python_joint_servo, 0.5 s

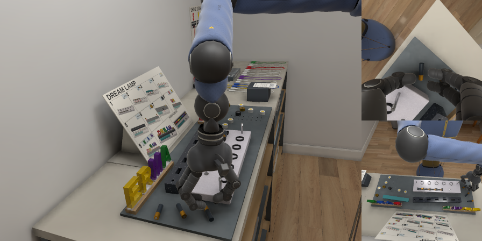R joints 95 -6 -106 102 -71 -3 161, 565 280 909, 7 5 -100, 80 59 8, 23, tips 0 -23 159, 15 22 160, -15 22 160. Torso joints 751. Base. Camera 373 836 1392, 37 -84 -39, -92 -37 -9
arm.servo_j([1.660, -0.110, -1.856, 1.773, -1.234, -0.054, 2.812])
arm.gripper.move(0.023)
arm.move_thumb(0.000, -0.023, 0.159)
arm.move_index(0.015, 0.022, 0.160)
arm.move_middle(-0.015, 0.022, 0.160)
torso.move(0.751)
base.move(0.000, 0.000, 0.000)

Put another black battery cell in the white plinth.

arm.servo_j([1.623, -0.116, -1.881, 1.746, -1.218, -0.084, 2.797])
base.move(0.000, 0.000, -0.001)
